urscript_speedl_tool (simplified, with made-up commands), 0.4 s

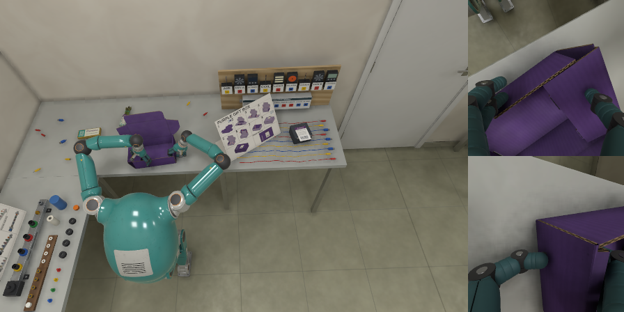R -446 1627 1073, -47 88 -6, -87 -48 -14, 7, tips 0 -7 121, 12 19 128, -12 17 129. L -649 1563 1022, -21 97 11, -86 -23 46, 103, tips 0 61 146, 12 -59 147, -12 -59 147. Base. Camera 1646, -3 83 55, 100 4 0

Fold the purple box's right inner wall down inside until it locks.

right: speedl(in_tool([0.001, -0.010, 0.018, 0.00, 0.00, 0.00]), a=5)
right: rq_move(254)
right: set_thumb([0.000, 0.002, -0.003])
right: set_index([0.000, 0.000, 0.000])
right: set_middle([0.000, 0.004, 0.008])
left: speedl(in_tool([0.000, 0.000, 0.000, 0.00, 0.00, 0.00]), a=5)
left: rq_move(76)
left: set_thumb([0.000, 0.003, 0.000])
left: set_index([0.000, 0.000, 0.000])
left: set_middle([0.000, 0.000, 0.000])
set_base([0.000, 0.000, 0.000])
